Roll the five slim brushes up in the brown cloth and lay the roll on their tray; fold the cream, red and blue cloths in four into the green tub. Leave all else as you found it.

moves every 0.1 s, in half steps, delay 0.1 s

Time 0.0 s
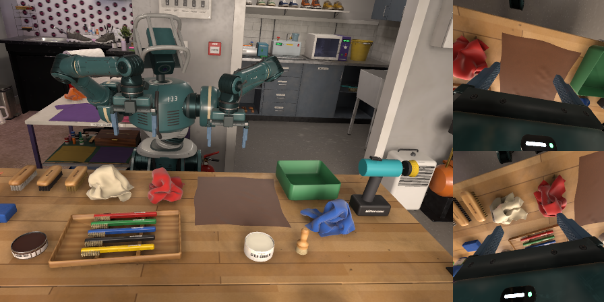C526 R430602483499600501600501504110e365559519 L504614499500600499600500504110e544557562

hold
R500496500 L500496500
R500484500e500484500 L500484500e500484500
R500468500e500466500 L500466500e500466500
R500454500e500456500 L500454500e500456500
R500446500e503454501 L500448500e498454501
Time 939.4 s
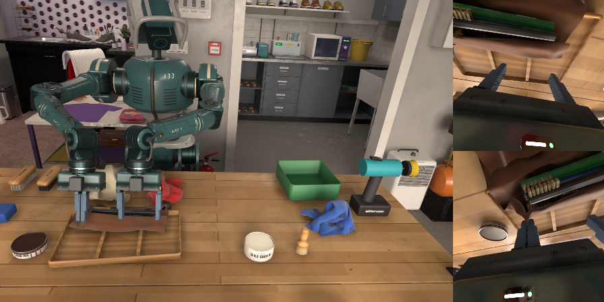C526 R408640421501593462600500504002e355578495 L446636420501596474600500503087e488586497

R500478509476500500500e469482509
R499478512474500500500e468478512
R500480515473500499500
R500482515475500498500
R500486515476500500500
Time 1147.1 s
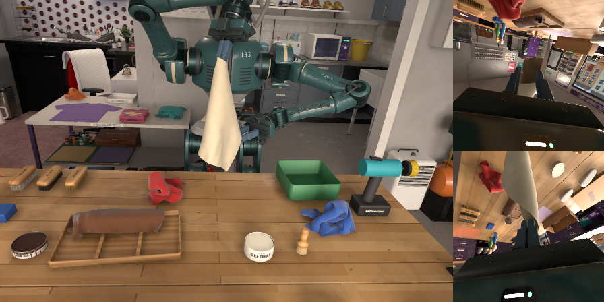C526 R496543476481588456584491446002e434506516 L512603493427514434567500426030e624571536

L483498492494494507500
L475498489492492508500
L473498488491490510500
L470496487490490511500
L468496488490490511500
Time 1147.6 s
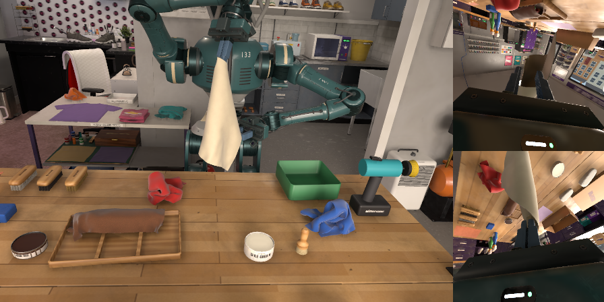C526 R496543476481588456584491446002e434506516 L507603490430505428572500430030e618577530

L469496485491490508500
L471496484491490508497
L475496483492490508500
L475496483493490505500
L476496480493490505500
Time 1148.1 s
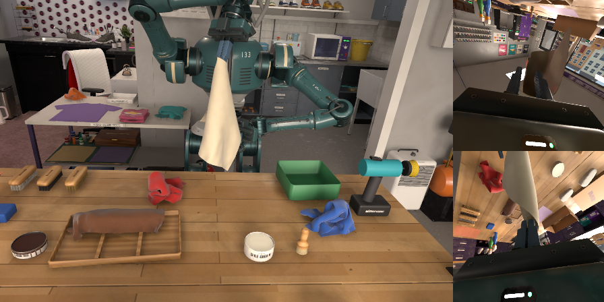C526 R496543476481588456584491446002e434506516 L499602486438493422578501437027e607587524

L475496478493492505500
L478496479493492505500
L480496480495492502500
L484496483496494502500
L487496486497494503500
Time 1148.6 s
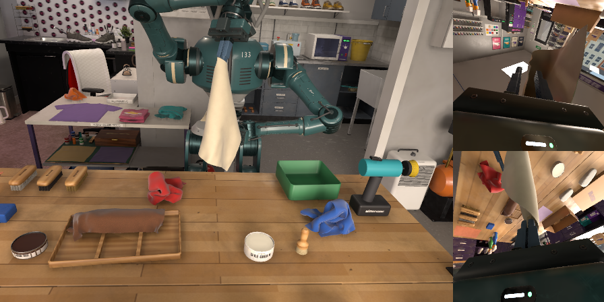C526 R496543476481588456584491446002e434506516 L493600480444486418582500443027e597592520

L492498492
hold
hold
L500500496499500498497
L497500493
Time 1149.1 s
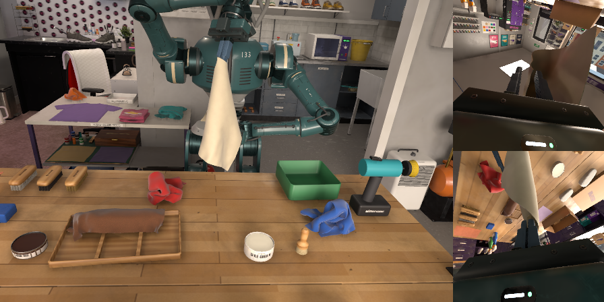C526 R496543476481588456584491446002e434506516 L491600478446485417584501445026e594593519

L496500491500500500500
L496500491
L496498491
L497498493e497492493
L498500495500500500497
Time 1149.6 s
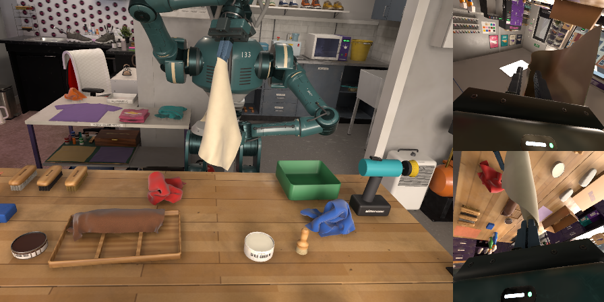C526 R496543476481588456584491446002e434506516 L490600476446485417584500446024e594593518

L499500498
hold
hold
hold
hold
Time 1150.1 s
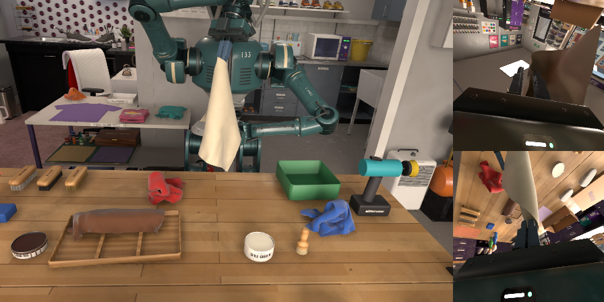C526 R496543476481588456584491446002e434506516 L490600475446485417584500446021e593592517

hold
L500500500500500500479
hold
hold
hold
